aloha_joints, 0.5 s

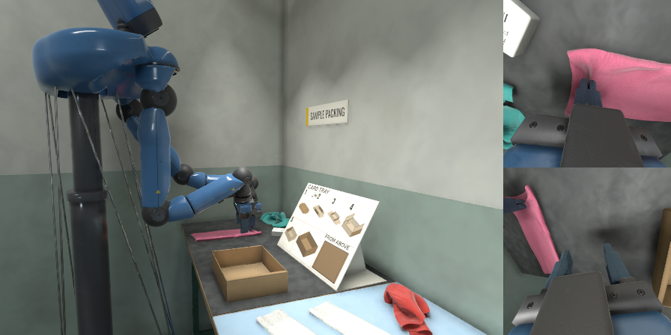R joints 10 -9 123 22 -105 15, 405 -190 114, 19 33 -92, -25 -89 -37, 55. L joints -23 32 56 0 -88 -83, 575 4 23, 0 0 -100, -96 28 0, 2. Torso joints 722. Base. Camera -211 -1197 462, 55 83 -10, 83 -55 -1
[-0.404, 0.551, 0.981, -0.002, -1.529, -1.448, 0.03, 0.169, -0.151, 2.152, 0.383, -1.840, 0.259, 0.59, 0.722, 0.000, 0.000, 0.000]

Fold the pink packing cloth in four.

[-0.406, 0.516, 1.121, -0.001, -1.637, -1.447, 0.03, 0.168, -0.150, 2.151, 0.383, -1.839, 0.259, 0.59, 0.722, 0.000, 0.000, 0.000]
